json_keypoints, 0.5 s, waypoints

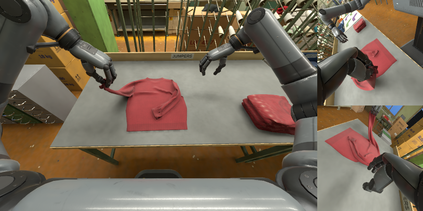R 595 -267 146, 0 0 -100, 7 100 0, 44, tips 17 17 124, 26 77 125, 6 77 125, -15 77 121. L 434 206 214, -1 13 -99, -3 99 13, 0, tips 17 -46 119, 25 -58 124, 6 -57 124, -13 -53 121. Base. Head 0 53. Camera 124 0 482, 60 0 -80, 0 -100 0
{"right": {"points": [595.0, -267.0, 265.9, 592.7, -298.7, 145.9, 597.1, -235.1, 146.0], "thumb": [16.6, 16.8, 123.6], "index": [26.3, 76.9, 124.6], "middle": [5.6, 77.1, 124.6], "ring": [-15.3, 77.0, 121.1]}, "left": {"points": [435.4, 191.1, 333.1, 434.1, 216.4, 215.4, 434.7, 196.6, 212.8], "thumb": [17.0, -46.3, 119.5], "index": [24.5, -58.1, 124.4], "middle": [5.6, -56.8, 123.7], "ring": [-13.1, -52.9, 121.3]}, "base": [0.0, 0.0, 0.000], "head": [-0.001, 0.925]}

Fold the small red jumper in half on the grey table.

{"right": {"points": [594.4, -266.7, 265.9, 593.0, -298.9, 145.9, 596.7, -235.0, 145.8], "thumb": [16.7, 16.6, 123.7], "index": [26.7, 77.1, 124.6], "middle": [5.6, 77.2, 124.5], "ring": [-15.7, 77.1, 121.1]}, "left": {"points": [420.7, 117.8, 315.0, 422.9, 147.3, 198.2, 420.8, 127.7, 194.9], "thumb": [22.1, -72.0, 104.4], "index": [22.5, -36.2, 114.3], "middle": [5.6, -46.8, 118.7], "ring": [-13.3, -53.4, 121.2]}}
